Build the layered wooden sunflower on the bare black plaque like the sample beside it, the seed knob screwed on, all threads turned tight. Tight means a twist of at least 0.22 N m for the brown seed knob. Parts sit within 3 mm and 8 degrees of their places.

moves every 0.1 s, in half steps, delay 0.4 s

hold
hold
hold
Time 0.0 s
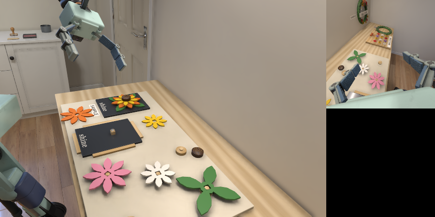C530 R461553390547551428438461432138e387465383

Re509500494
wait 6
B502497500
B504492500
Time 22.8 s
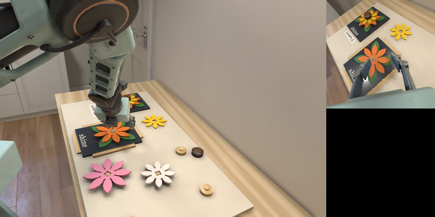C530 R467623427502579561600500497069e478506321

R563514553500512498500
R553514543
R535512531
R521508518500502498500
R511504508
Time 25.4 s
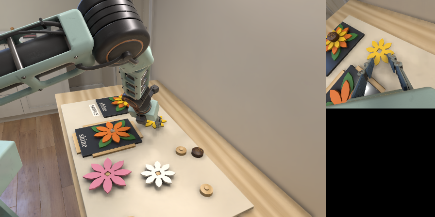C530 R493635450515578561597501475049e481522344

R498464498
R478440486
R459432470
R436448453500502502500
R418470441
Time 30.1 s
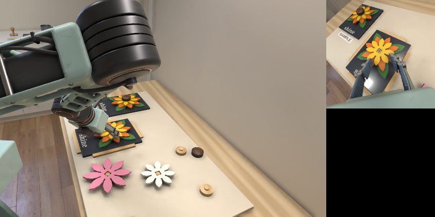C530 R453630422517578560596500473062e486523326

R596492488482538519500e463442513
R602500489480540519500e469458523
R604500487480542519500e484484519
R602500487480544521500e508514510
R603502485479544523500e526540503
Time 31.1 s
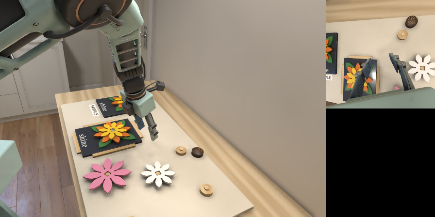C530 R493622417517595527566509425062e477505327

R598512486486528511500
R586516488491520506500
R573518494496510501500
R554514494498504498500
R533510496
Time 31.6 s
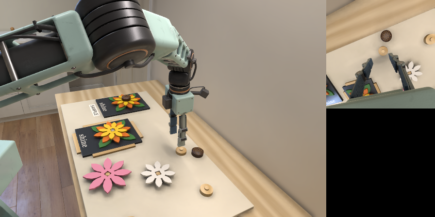C530 R519623414504600506534504406059e484522335

R517504497
hold
hold
hold
R502518502
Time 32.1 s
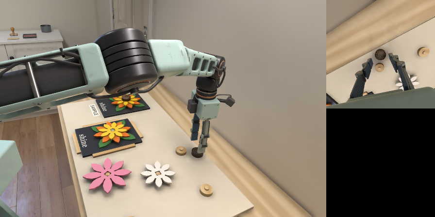C530 R536627412500600501525501403059e485536344

R501536504
R499542504
R500532502
R500520500
hold
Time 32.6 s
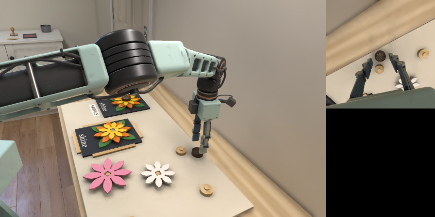C530 R537628412501600501525501403059e485536344

hold
R500500500500500500474
hold
hold
hold
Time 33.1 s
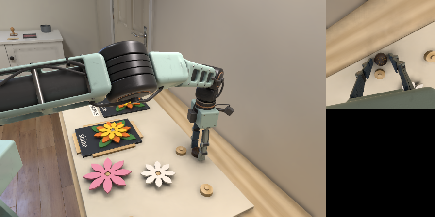C530 R537635413501600501525501403059e485541346

hold
hold
hold
hold
R500482500
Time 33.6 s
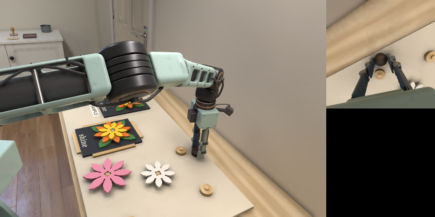C530 R537635413501600501525500403043e485541346

R496462501e500480490
R478442506500494500500e499464484
R455436512500488500500
R427450519498482500500
R406474525500478502500
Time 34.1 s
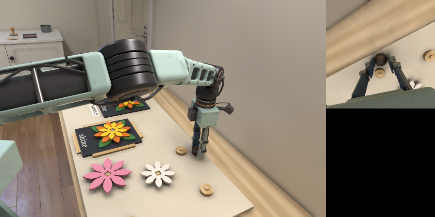C530 R537633413501600501525501403043e485540346

R397490529500474502500
R395492529500474502500
R397494529500474502500e489474506
R393496528500474502500e488478510
R393496528500474502500e485478513
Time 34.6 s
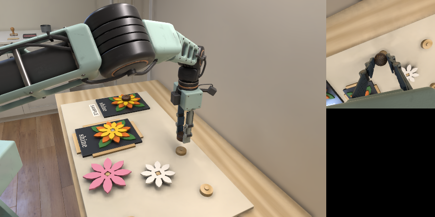C530 R519621417502600501539500408043e483526341

R395494529500474502500e484480519
R395492529500472502500
R397494527500474502500
R397496527500474502500
R403502526500476502500
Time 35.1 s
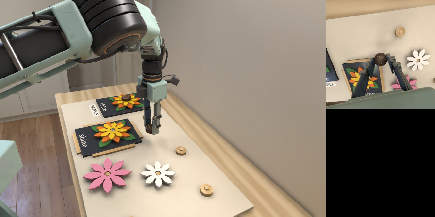C530 R491620424502600501560499420043e479518343

R418514523500480500500
R435524518500484500500e490512529
R464530509e501520518
R487530502500496502500
R498518500
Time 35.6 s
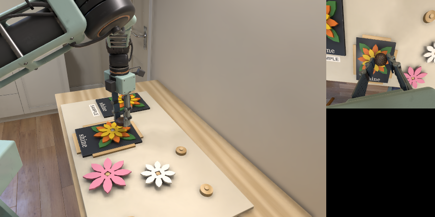C530 R463619431501600500578499437043e473513351

hold
hold
hold
hold
R500502498
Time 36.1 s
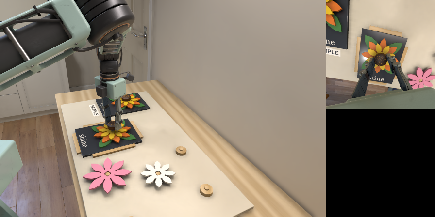C530 R457626433501600500581500442043e473517356

R498506498502500500500
R498510498
R498510500
R498510500
R500508500
R500506500
R500500500
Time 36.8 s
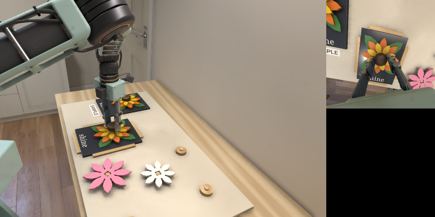C530 R456627432500600501581500442043e473517356

hold
hold
hold
hold
hold
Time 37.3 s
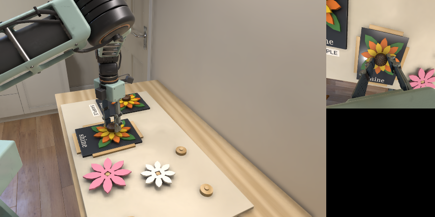C530 R456628432501600501581500442043e473517356

R500502500500530500500
R500502498500562500500
R500502498502586502500
R500502498502598502500
R500502500502602502500
R500502500502606500500e480480510
R500502500502602500500
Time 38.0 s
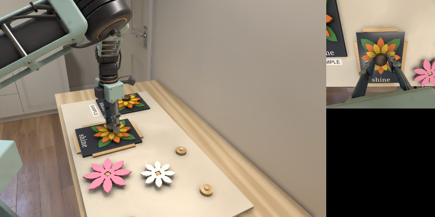C530 R456628432501600501560500420043e471516357

R500502500502602500500
R500502500502604500500
R500502500502604500500
R500502500502604500500
R500502500502604500500
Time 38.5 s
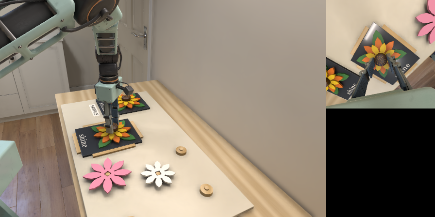C530 R456628432500600500469500405043e466510360

R500500502502606498500
R500500502502602498500e471482515
R500500502502604500500
R500500500502602500500
R502500500502602500500
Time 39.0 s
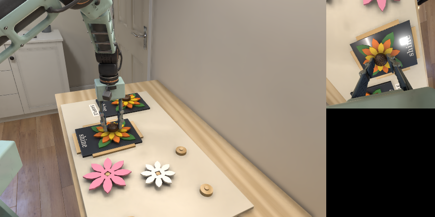C530 R456628432500600500404500472043e458503364

R502500500502602500500
R502500502502604500500
R502500500502602500500
R502500500502602500500
R502500500504604501500
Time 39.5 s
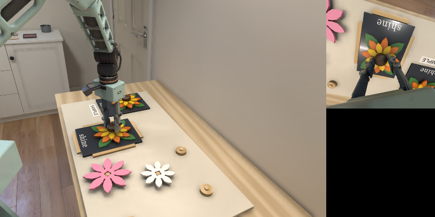C530 R456628432500600501423500564043e450499368

R502500500504602501500
R502500500502604500500
R504500501502602498500e471496515
R502500500502602498500
R502500500504602499500
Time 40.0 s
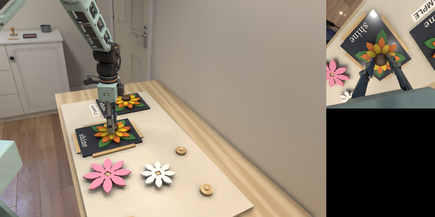C530 R456628432500600500510500600043e440496373

R502500500502604498500
R502500500502604498500
R502498500502600498500
R502498500502590498500
R502498500500574498510e460504517
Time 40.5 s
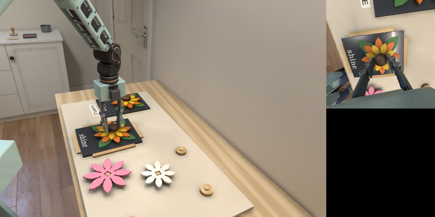C530 R456628432499600501587500549043e432495377

R502498500500544498509
R500498500500518498500e476502510
hold
R498502500
hold
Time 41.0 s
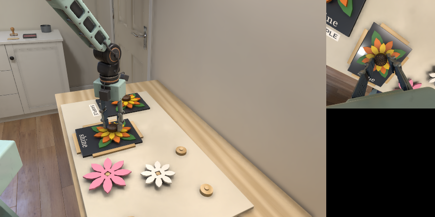C530 R456628433500600501595500470049e423496381

hold
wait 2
R500500500498470500500
R500500500498436500500
R500500500498412500500
R500500500498398500500
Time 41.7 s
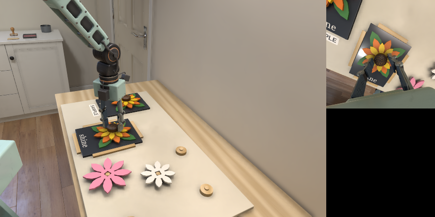C530 R456628432501600501594500466052e420496382

R500500500498394500500
R500500500498392500500
R500500500498392500500
R500500500500392500500
R500500500500392500500
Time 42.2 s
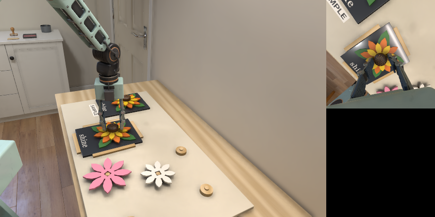C530 R456628432501600500597499526052e425496380

R500500500498394500500
R498500500496392499500
R500500500498394500500
R500502500498396500500
R500502500498394500500e540510481
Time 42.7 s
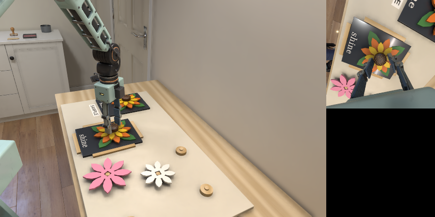C530 R456628432501600501529498596052e434495375

R498500500498392500500
R500500498498392500500
R500500500498394500500
R500502500498394500500
R500500500498394500500
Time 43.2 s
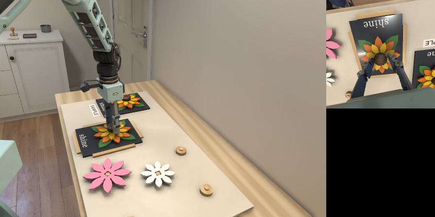C530 R456628432501600501435500576052e444497371

R498500500498394500500
R500500500500392500500
R500502500500392500500e538524481
R500502500498394500500
R500500500498392498500
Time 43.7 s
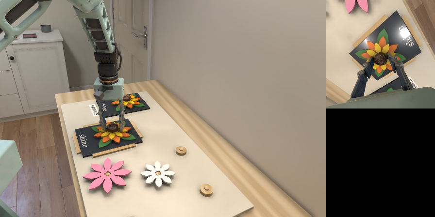C530 R456628432501600501401501485052e453500366

R500500500498392498500
R498502500498394500500
R500502500498394500500
R500500500500394500500e530528483
R498500500498392500500
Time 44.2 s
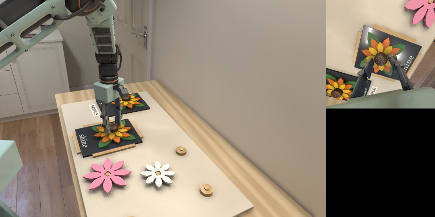C530 R456628432501600501461501408052e462506362

R498500500498394500500
R498500500500394500500
R500500498500394498500e523526486
R500502500498404498500
R500502502498424500486
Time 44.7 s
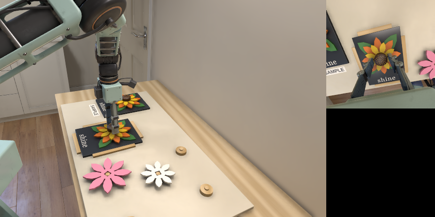C530 R456628432501600501557500418052e469513358

R500500500500454500500
R500500498500482500500
R500500500500496500500
hold
R500500500500500500493
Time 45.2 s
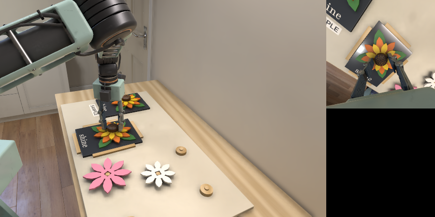C530 R456628432501600501600499494050e474519356

R500500500500500500504
R500500500500506500500
R500500500500532500500
R500500500500562500500
R500500500502588502500
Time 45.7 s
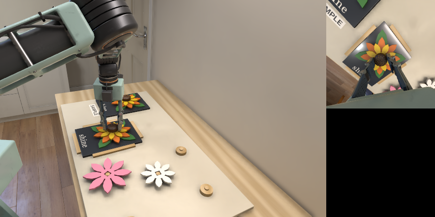C530 R456628432501600501600499502043e474520356

R500500500502602502500e485480505
R500500500502608500500
R500500500502606500500
R500498500502610500500
R500498500504608501500e480476508
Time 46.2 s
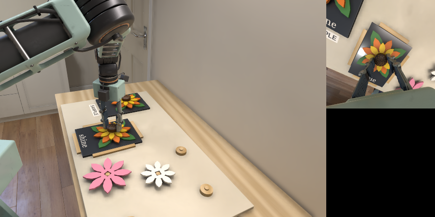C530 R456628432501600501592500462043e472516357

R500498500504608501500
R500500500504608501500
R500500500502608500500
R500500500502608500500
R500498500504610501500
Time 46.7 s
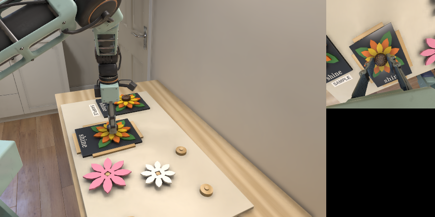C530 R456628432501600500515500401043e466510360

R500498500504610499500
R500498500502610498500
R500498500502608500500
R500498502502608500500
R500498502502608500500
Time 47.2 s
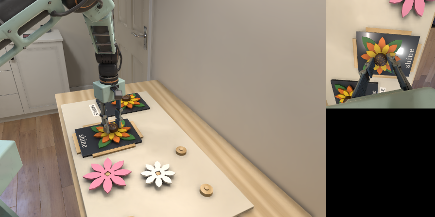C530 R456629432500600500424500435043e459504364

R500498502502610500500
R500496500502608500500e469488514
R500496500502608500500
R500498500502606500500
R500498500502608500500
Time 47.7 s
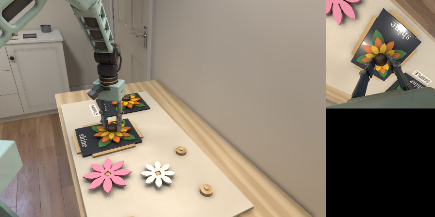C530 R456629432500600501405500531043e449499368

R500498500502608500500
R500498500502610500500
R502498500502610500500
R502498500502610498500
R502498500502608498500
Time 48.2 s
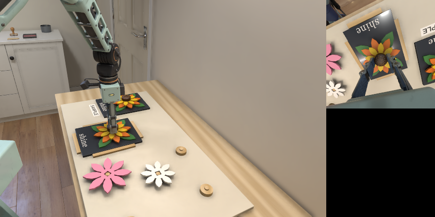C530 R456629432500600501476499597043e440496373

R502500500502606498500
R502500500502608498500e467498512
R502498500502608498500
R502498500502606498500
R502498498502594498500
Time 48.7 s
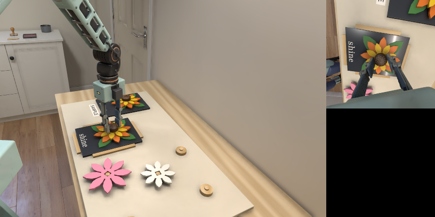C530 R456629432500600500571500570043e430496377

R500498498500578498510e458506518
R500498500500548498500e460508517
R500498500500518498500
hold
hold
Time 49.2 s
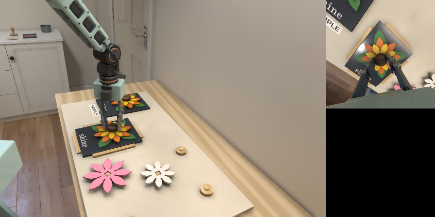C530 R456629432500600501598500481043e422496381

hold
hold
hold
R500502500498468500500
R500502500498434500500
R500500500498412500500
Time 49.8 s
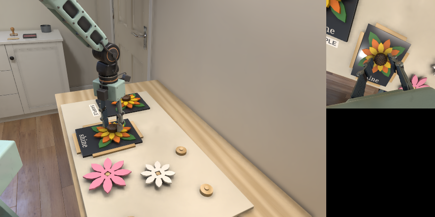C530 R456628432501600501591500459053e416497383

R500498500498398500500
R500500500498394500500
R502500500498394500500
R500500500498394500500
R500500500498394500500
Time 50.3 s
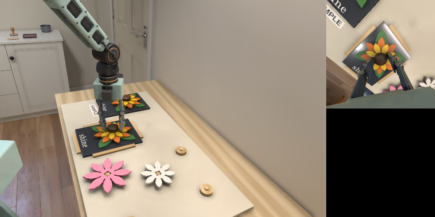C530 R456628432501600501599499510053e420496382

R500500500498392500500
R500500500498392500500
R500502500498394500500
R500502500498394502500
R500500500498392502500
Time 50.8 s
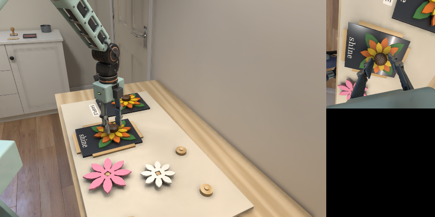C530 R456628432501600501544499590053e429495377

R500500500498394500500
R498500500498394500500
R498502500498394500500
R502502500500392500500
R500500500500392500500
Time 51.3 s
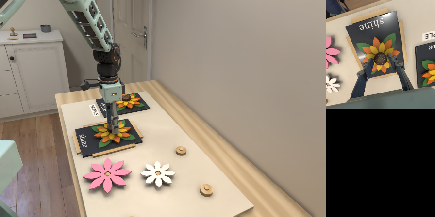C530 R456628432501600501446500584053e439496373

R500500500498392500500
R500500500498392498500
R500500500498392498500
R498502498498392500500
R500502500498394500500
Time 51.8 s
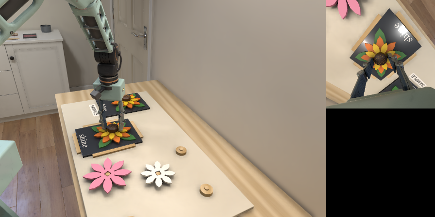C530 R456628432500600501400500499053e449499368

R502500500498394500500
R500500500498392500500
R498500500498392500500e536526482
R498500500500392500500
R500502500500392500500
